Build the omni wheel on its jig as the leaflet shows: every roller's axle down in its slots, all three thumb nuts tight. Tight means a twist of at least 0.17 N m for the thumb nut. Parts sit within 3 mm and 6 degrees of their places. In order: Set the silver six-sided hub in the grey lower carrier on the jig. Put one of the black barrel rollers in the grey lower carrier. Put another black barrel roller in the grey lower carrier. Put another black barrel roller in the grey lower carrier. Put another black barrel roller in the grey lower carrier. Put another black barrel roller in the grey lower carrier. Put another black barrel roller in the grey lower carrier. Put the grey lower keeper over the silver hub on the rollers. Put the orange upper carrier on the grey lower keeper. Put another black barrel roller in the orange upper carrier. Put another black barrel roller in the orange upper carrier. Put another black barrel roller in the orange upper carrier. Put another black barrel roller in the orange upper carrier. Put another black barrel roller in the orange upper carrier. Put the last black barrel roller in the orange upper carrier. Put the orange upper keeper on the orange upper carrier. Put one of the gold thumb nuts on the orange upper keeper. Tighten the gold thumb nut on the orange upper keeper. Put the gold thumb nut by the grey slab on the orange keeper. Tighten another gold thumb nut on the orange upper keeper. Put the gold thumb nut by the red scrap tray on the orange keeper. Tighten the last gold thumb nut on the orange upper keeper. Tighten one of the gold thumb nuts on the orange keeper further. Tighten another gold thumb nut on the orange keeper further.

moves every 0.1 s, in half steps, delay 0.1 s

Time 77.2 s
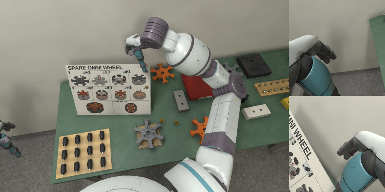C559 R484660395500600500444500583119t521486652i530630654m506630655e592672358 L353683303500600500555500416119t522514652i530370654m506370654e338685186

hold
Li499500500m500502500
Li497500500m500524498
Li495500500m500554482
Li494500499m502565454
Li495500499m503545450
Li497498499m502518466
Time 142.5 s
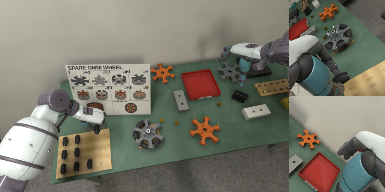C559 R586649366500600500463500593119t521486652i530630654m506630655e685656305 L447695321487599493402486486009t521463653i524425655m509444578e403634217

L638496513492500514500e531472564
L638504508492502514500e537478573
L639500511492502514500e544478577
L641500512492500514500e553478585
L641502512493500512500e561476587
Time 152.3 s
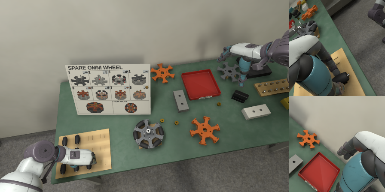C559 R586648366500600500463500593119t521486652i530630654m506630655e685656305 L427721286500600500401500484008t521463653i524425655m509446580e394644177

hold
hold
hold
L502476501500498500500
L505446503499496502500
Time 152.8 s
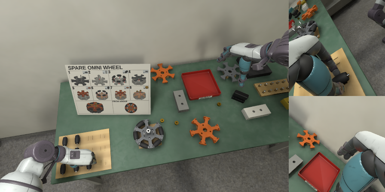C559 R586648366500600500463500593119t521486652i530630654m506630655e685656305 L427721286500600500401500484008t521463653i524425655m509445579e394644177

L510410506496492502500e500472493
L520392513495486504500e500466500
L547398531493478507500e501466517
L574422551489468510500e503468544
L598456570489464510500e507468575
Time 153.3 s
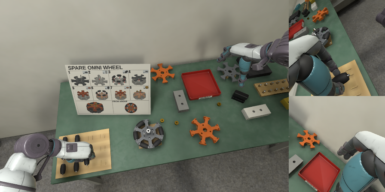C559 R586648366500600500463500593119t521486652i530630654m506630655e686655305 L434697290495600496405494470008t521463653i524425655m509445579e394635181

L610486577490462513500e512470587
L615500581491460515500e517470598
L616500579493460515500e526460606
L617502577495460516500
L616500579496462518500
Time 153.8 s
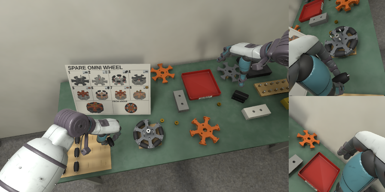C559 R586648366500600500463500593119t521486652i530630654m506630655e685655305 L459694308487598484421480442008t521463653i524425655m509445579e398628202

L616502579497462520500e559454628
L615504581497462520500e573446630
L614508578499462521500t502487496i501511497e589444633
L611518576498462522500
L593544562499466521500
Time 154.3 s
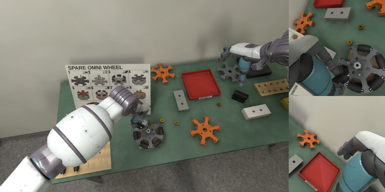C559 R586648366500600500463500593119t521486652i530630654m506630655e685655305 L492695330477593471454463419008t521463653i524425655m509445579e421613244

L568572547500472519500e583500594
L537574528500482514500
L516554512502490508500
L503530502
hold
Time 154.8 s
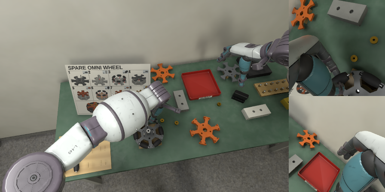C559 R586648366500600500463500593119t521486652i530630654m506630655e685655305 L505709339471589465476458413008t521462653i524424655m509445579e434615259

hold
hold
hold
hold
L498502499501498503500
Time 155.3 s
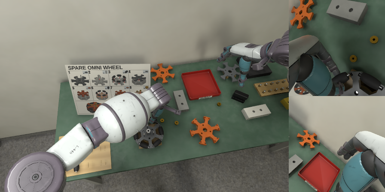C559 R586648366500600500463500593119t521486652i530630654m506630655e685656305 L505710339471589466475458413008t521462653i524425655m509445579e434615259

L497506501501496503500
L497508501499496502500
L497510501
L500510500
L501508498
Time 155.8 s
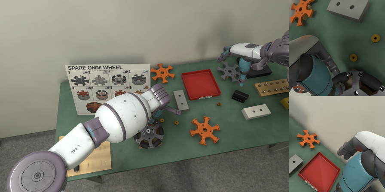C559 R586648366500600500463500593119t521486652i530630654m506630655e685656305 L504712339471589465478458412008t521462653i524425655m509445579e434616259

L501506498
L503506499
Lt503489497
L502504501
L499504502499500494500
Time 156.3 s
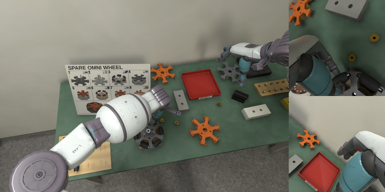C559 R586648366500600500463500593119t521486652i530630654m506630655e685656305 L505713339471589465478458412008t522463653i524425655m509445579e435617260

L496504500495500485500
L493504500492498479500
L492506502492498479500
L493504503493500484500e484514488
L497506501
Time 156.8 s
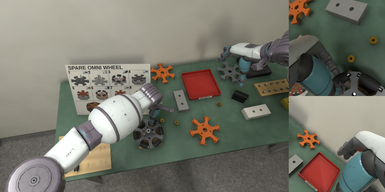C559 R586648366500600500463500593119t521486652i530630654m506630655e685656305 L504714339484590460472457414008t523463653i524425655m509445579e430622257

L501506503
L500508500
L500506500t501488497
hold
hold
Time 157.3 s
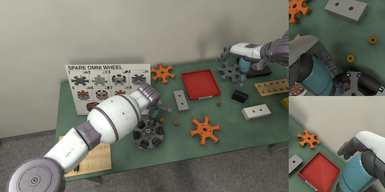C559 R586648366500600500463500593119t521486652i530630654m506630655e686655305 L504716339485590459471456415008t522463653i524425655m509445579e430623257

L500500500
hold
Lt501494499i501506499
L500498500t500499500i500500501
Lt500501500i500499500
hold
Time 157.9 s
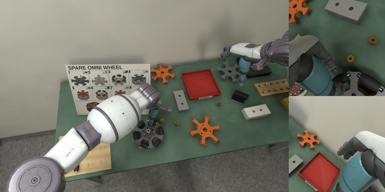C559 R586648366500600500463500593119t521486652i530630654m506630655e686655305 L504715339485590459471456415009t522464653i524423656m509445579e430623257

Lt500501500i500500499
Lt500501500i500499500
Lt500504500i499497500
Lt500503500
Lt500501500i499497500m500500502
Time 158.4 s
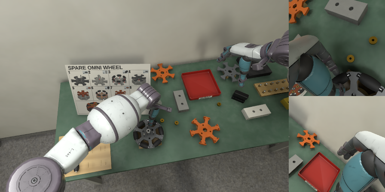C559 R586648366500600500463500593119t521486652i530630654m506630655e685655305 L504716339485590459471456415014t522467653i523421655m509445579e430623257

Li500497499m500503505
Lt500498500m500501508
R498500499499500502500 Lm500500505
R493502496498500503500 Lm500500503
R487502494496500507500e500496500 Lm500500503
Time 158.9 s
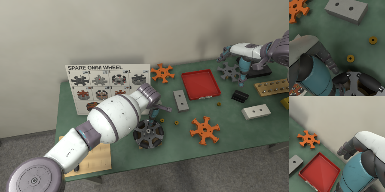C559 R585648366499600499463500593119t521486652i530630654m506630655e685656305 L504715339485590459471456415014t522466653i523418655m509446586e430623257

R484502492494502510500e504492498
R480502490490502513500e510490495 Lm500500503
R475502487487502518500e508490495 Lm500500503
R472502485485504521500e511492493
R468500483484506523500e511490493 Lm500499503
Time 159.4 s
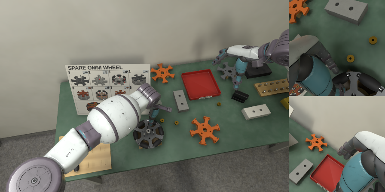C559 R579649363488599491464504593119t521486652i530630654m506630655e686654305 L504715339485590459471456415014t522466653i523418655m509447591e430623257

R466500479480506525500e512488491
R464496475475508529500e510488492
R462492474471510531500e514486490
R460488473467512534500e517484487
R460484473463514536500e517486487
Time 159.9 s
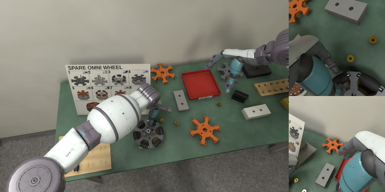C559 R569647356463589472469517594119t521486652i530630654m506630655e689650303 L504715339485590459471456415014t522466653i523418655m509446593e430623257

R460478473458518537500e518484486
R464472475454520537500e518484486
R467464477450522539500e520484482
R470460484444526541500e520486482
R476450492439528542500e522484480
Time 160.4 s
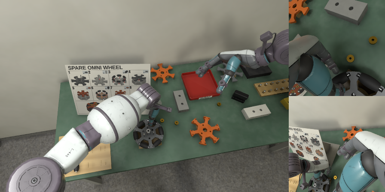C559 R556637348428549451475549584119t521486652i530630654m506630655e694645299 L504715339485590459471456415014t522466653i523418655m509446593e430623257

R483446501433530543500e523484479
R490442513429532543500e524482477
R499440525424534542500e525484475
R507438537419536544500e521488478
R519442552416536544500e522486476
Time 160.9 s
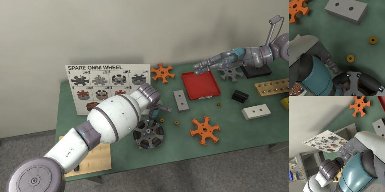C559 R553621351408492461471581551119t521486652i530630654m506630654e699642294 L504715339485590459471456415014t522466653i523418655m509446593e430623257

R532448567413536545500e523486474
R545454580411538546500e524490473
R557466587406538545500e524490473
R569480594405536547500e526492469
R578492598406536550500e521496473
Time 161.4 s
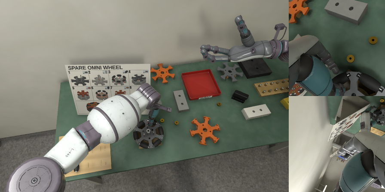C559 R564607374419446522443582493119t521486652i530630654m506630654e705638288 L504716339485590459471456415014t522466653i523418655m509446593e430624257

R585508598410534550500e521498473
R585518588421530548500e519498477
R577522576436526543500e514498481
R565522566452524536500e509500489
R556522565459524531500e503498499
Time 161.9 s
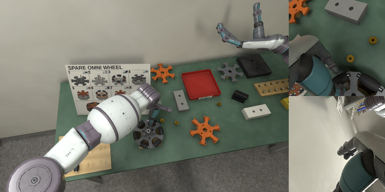C559 R587610400456456578411534469119t521486652i530630654m506630654e710638281 L504715339485590459471456415014t522466653i523418655m509446593e430623257

R552526572456526529500e499496506
R552536584447528533500e491492515
R551548588437532536500
R552560584431534539500
R549566573428536540500
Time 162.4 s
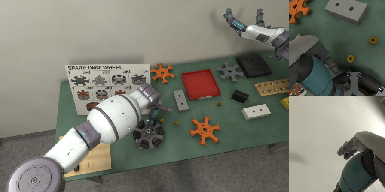C559 R605624424492498600401489492119t521486652i530630654m506630654e707634285 L504715339485590459471456415014t522466653i523418655m509446593e430623257

R548572560428536540500
R541572544432534538500
R538570530436534535500
R532566517437534534500e481484519
R527560505441532531500e481474516
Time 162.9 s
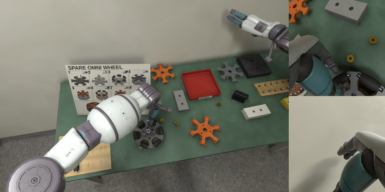C559 R616644434511552584412465533119t521486652i530630654m506630654e703630289 L504716339485590459471456415014t522466653i523418655m509446593e430623257

R524552496445532527500e481470516
R521548489449532525500e485480512
R512538484452528524500e482474514
R514538478454526521500e483474513
R512528477458526519500e486482510
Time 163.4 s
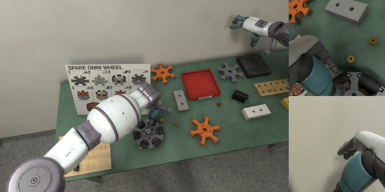C559 R622659430512588546436472571119t521486652i530630654m506630654e698624293 L504716339485590459471456415014t522466653i523418655m509446593e430623257

R508518476463524517500e488478509
R506518475467520515500e489480507
R505512477471518513500e490482505
R502506478473516509500e490484505
R503504480477514507500e490484505
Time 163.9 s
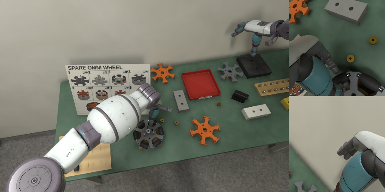C559 R624664422505599515455489589119t521486652i530630654m506630654e695619295 L504716339485590459471456415014t522466653i523418655m509446593e430623257

R502504485481512507500e493488503
R501502487487508506500e496494502
R501502491490506505500e496494502
R500502496493504503500
R499498497
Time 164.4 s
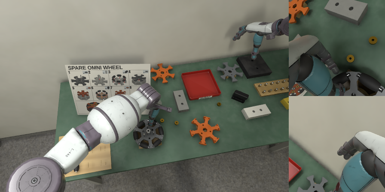C559 R624665418500600501463499593119t521486652i530630654m506630654e694616296 L504715339485590459471456415014t522466653i523418655m509446593e430623257

R499500497498500499500
hold
hold
hold
Rt500495498i500506497m500503498
Rt497485492i500520489m500512493
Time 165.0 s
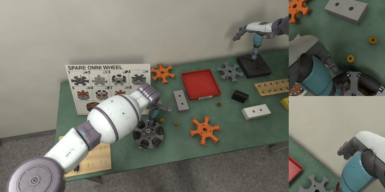C559 R624665417500600500464500593119t521486652i530630653m506630654e694616296 L504716339485590459471456415014t522466653i523418655m509446593e430623257

Rt500477486i500524484m500518488
Rt502477483i500522481m500519485
Rt501485487m500517485
Rt498492492m500512490
Rt499497496m500507494
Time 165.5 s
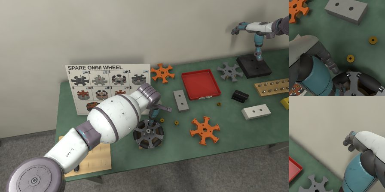C559 R624665417500600500464500593119t522457633i530658632m506656635e694616296 L504715339485590459471456415014t522466653i523418655m509446593e430623257

hold
R502506501t501502501i500498503m500497503 L499494502
R501526503500504500500t501505504i500495505m500495505e503520502 L502474508
R504552505502508501500t500505504i500494506m500495505e506530501 L502448513503500499500
R507584507502510501500t500504504i500493506m500495505 L489420507506500499500
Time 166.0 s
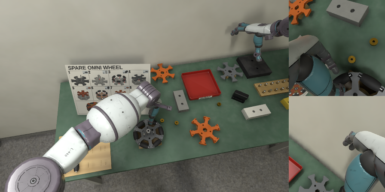C559 R624670418500600500466500594119t521459633i530655636m506656636e694619296 L504710340485590460471457414014t522466653i523418655m509446593e430621256

R509604508502512501500t500504505i500496503m500496504 L464406494507500497500e467458454
R506614509502514501500t500504503i500497501m500499500 L426412480510500495500e445462426
R505620508503516499500t500511506i500492504m500495501 L394438470512500496500e429484406
R506618506503514499500t500501502i500500501m500499501 L375466463510500495500e423506396
R504602509503512502500t500503501i500498501m500498501 L371474465512500496500e428510392
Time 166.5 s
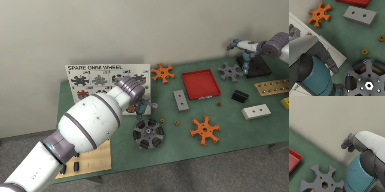C559 R626700420500600502478498598119t521469641i530647641m506650640e693626298 L484691335488594469470467411014t522466653i523418655m509446593e416615237

R506580506502510501500t500508505i500494503m500496502 L371484462512500496500e434522391
R505550503503506499500t500497499i500503498m500501500 L373482461512500496500e443522391
R502522501 L372482460510500495500e453522398
L373478462510500495500e461518400
R500498500500500500500 L372478463512498496500e465524401
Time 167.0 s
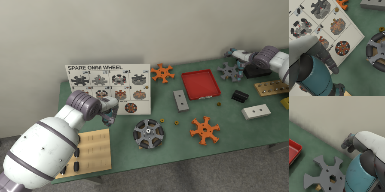C559 R627712421499600503483497598119t521466640i530650639m506651640e692630300 L453687327492597479469478408014t522466653i523418655m509446593e403620213

Re502506497 L372480463512498496500e471528407
L372482463512500496500e478524414
L373482462512500496500e483522417
L372480463512500496500e488520429
R500500500 L375482463512500496500e491520438
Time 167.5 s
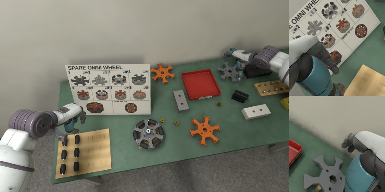C559 R627712421500600503483497598119t521464639i530651639m506651640e693630300 L416681317497600492468491406014t522466653i523418655m509446593e395627185

L383482465511500497500e494516445
L397486469509500496500e497514456
L424488479507500497500
L449494487506500499500
L475496494
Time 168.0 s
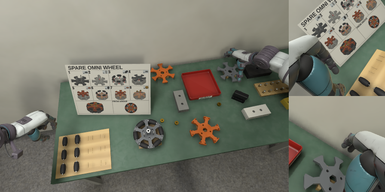C559 R627712421500600503483497598119t521464639i530651639m506651640e693630300 L392677310501600500468501405014t522466653i523418655m509446593e394631175

hold
hold
R502504501
R505526510
R508550517t500502501i500498501m500498501
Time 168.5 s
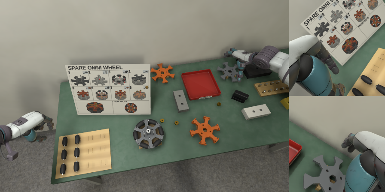C559 R627713422499600503483497598119t521464639i530651639m506651640e693631300 L391677310500600501468501405014t522466653i523418655m509446593e394631174

R508560514t500506503i500495504m500495504e483510516
R503552507
R502528501i500496504m500496504
Rt500497499i500496504m500495504
Rt500495497i500500499m500495504
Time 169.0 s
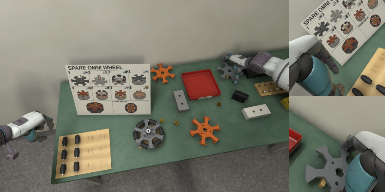C559 R628724424500600503483497598119t521469642i530646643m506646645e689633303 L391677310500600501468501405014t522466653i523418655m509446593e394630174

Ri500501499m500494504
Ri500502498m500494503
Rm500494504
Rt500503502i500498501m500499500
Rt500508505i500494503m500498499
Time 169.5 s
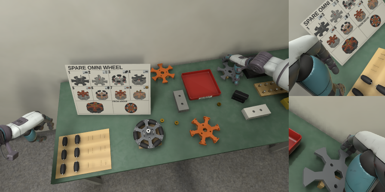C559 R628724424500600503483497598119t522464638i530646643m506639650e690633303 L391677310500600501468501405014t522466653i523418655m509446593e394630174

Rt500513507i500491504m500496499
Ri500492503m500495501
Rt500511505i500492504m500492503
Ri499491504m500491503
R498498499t499510503i499489505m501489503
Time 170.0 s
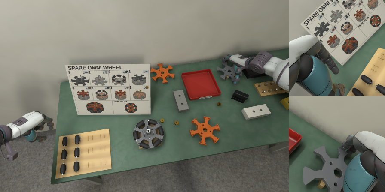C559 R628724424500600503483497598119t522471644i530642645m505639650e690633303 L391677310500600501468501405014t522466653i523418655m509446593e394630174

R498478499500498500500
R497450498500496500500t498507503
R494414494500492500500
R486390489500490500500t497506502i500487505m501488503e515470483 Le501500498
R464392471498486499500e511466486
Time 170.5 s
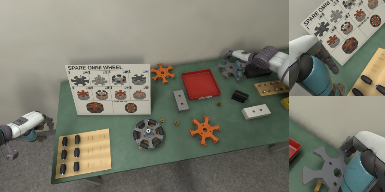C559 R627711423499600503479497598119t522472644i530642646m505639650e692631301 L391677310500600501468501405014t522466653i523418655m509446593e394630174

R440408453497482501500e512472484
R418446435497480501500e510484487
R404476424498478499500t497505501e503488495
R395496419498478499500e497492501
R393498418499478502500e495496504
